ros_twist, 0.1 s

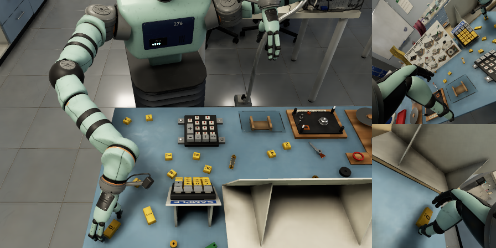R 736 -286 827, 2 -3 -100, 72 -69 4, 58, tips 13 4 105, 18 75 105, 3 75 105. L 394 253 1066, 0 0 -100, -100 0 0, 81, tips 13 10 103, 18 -89 104, 3 -90 105. Base. Camera 1119 -174 1575, -67 16 -72, 24 97 0

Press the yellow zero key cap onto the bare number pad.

right_twist: {linear: {x: -0.002, y: 0.002, z: -0.031}, angular: {x: 0.04, y: 0.00, z: 0.00}}
right_gripper: {position: 0.058}
right_thumb: {thumb_x: 0.000, thumb_y: 0.000, thumb_z: 0.000}
right_index: {index_x: 0.000, index_y: 0.000, index_z: 0.000}
right_middle: {middle_x: 0.000, middle_y: 0.000, middle_z: 0.000}
left_twist: {linear: {x: 0.000, y: 0.000, z: 0.000}, angular: {x: 0.00, y: 0.00, z: 0.00}}
left_gripper: {position: 0.081}
left_thumb: {thumb_x: 0.000, thumb_y: 0.000, thumb_z: 0.000}
left_index: {index_x: 0.000, index_y: 0.000, index_z: 0.000}
left_middle: {middle_x: 0.000, middle_y: 0.000, middle_z: 0.000}
cmd_vel: {linear: {x: 0.000, y: 0.000}, angular: {z: 0.00}}
